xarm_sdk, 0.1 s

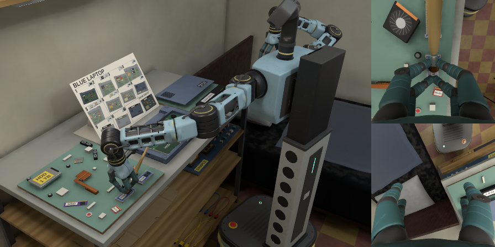R 300 -291 1043, 0 0 -100, 20 98 0, 112, tips 19 -66 131, 19 66 131, -19 66 131, -19 -66 131. L 177 725 873, 5 -17 -98, -97 -26 0, 5, tips 18 11 130, 19 -10 131, -19 -5 129, -19 5 129. Base. Camera -671 1227 1740, 62 -58 -53, -69 -73 0
right.set_servo_cartesian([300.1, -291.1, 1043.0, -180.0, 0.0, 168.6])
right.set_gripper_position(850)
right.move_thumb(18.6, -65.9, 131.1)
right.move_index(18.6, 65.7, 131.2)
right.move_middle(-18.6, 65.7, 131.2)
right.move_ring(-18.6, -65.7, 131.2)
left.set_servo_cartesian([176.7, 724.7, 873.2, 180.0, -10.2, -75.1])
left.set_gripper_position(39)
left.move_thumb(18.4, 11.5, 130.0)
left.move_index(18.6, -9.9, 131.3)
left.move_middle(-18.6, -4.7, 129.4)
left.move_ring(-18.6, 4.9, 129.2)
base.move(0.0, 0.0, 0.0)

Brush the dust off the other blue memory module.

right.set_servo_cartesian([300.0, -290.9, 1043.1, -180.0, 0.0, 168.6])
left.set_servo_cartesian([176.4, 725.9, 872.6, 179.9, -10.2, -75.0])
left.set_gripper_position(0)
left.move_thumb(18.5, -10.9, 118.3)
left.move_index(18.6, 25.4, 106.9)
left.move_middle(-18.6, 25.3, 108.0)
left.move_ring(-18.6, -24.7, 107.8)
base.move(-0.1, 0.1, 0.0)
